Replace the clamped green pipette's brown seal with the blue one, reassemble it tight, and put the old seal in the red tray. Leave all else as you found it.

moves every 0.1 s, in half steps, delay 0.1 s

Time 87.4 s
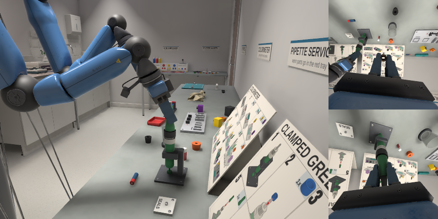C516 R507554410542590508480501598024e409528390 L482526466547585476546500589016e396530488

R500532500
hold
R500532500
hold
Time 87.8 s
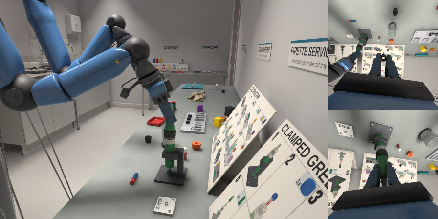C516 R507554410543590508480501598023e409528390 L481526466547585476546500589016e395530488

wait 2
R501522502
R501514502
R501504502
R498496501
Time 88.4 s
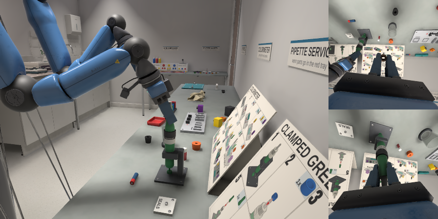C516 R507554410543590508480501598023e409528390 L481526466547585476546500589016e395531488

R498494501
hold
hold
R499494503500500500525
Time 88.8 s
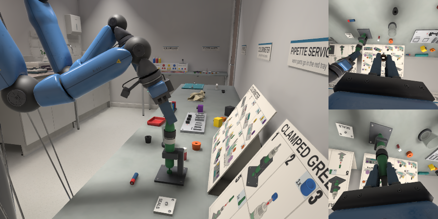C516 R507554410542590509480500598024e409528390 L482526466547585476546500589016e396531488

hold
hold
hold
hold
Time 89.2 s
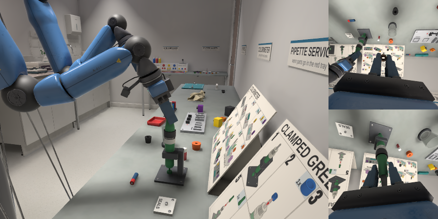C516 R507553411542590509479500598039e409528390 L482526466547585476546500589016e396530488

hold
R497494497 L502506508500498500500
R492482496 L504516520501492502500
R482464495 L505532542502484508500
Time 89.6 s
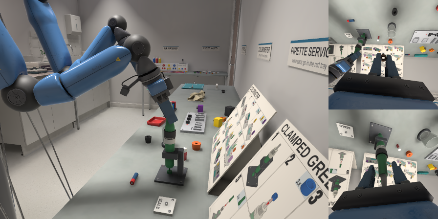C516 R506552410542590509480500598049e409528390 L482527467547585476545500590016e395531488

R469444495 L506552567504478511500
R455444491499500498507 L508564581502472512500
R443462484 L510566587502470514500
R428480478501502496518 L508566587502470514500
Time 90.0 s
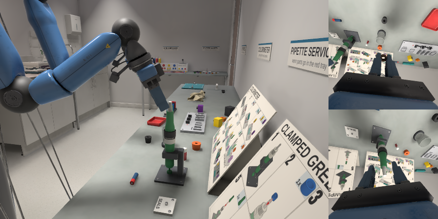C516 R499541409543590508479501598049e407529389 L484539482543589486528502596016e392531490

R418494471502504493500 L508566586502470514500
R413500468502504493526 L508566586502470514500
R413502470502502493500 L510564585502470514500
R428502478501502496503 L510564585502470514500
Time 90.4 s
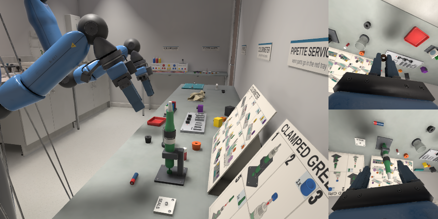C516 R483540403547588509482500598077e390533386 L486553499536593494508503600016e393531494

R452500486501502497500 L510566585500472515500
R474502491 L510568587500472513500
L512566584500472513500
L511566582500472515500
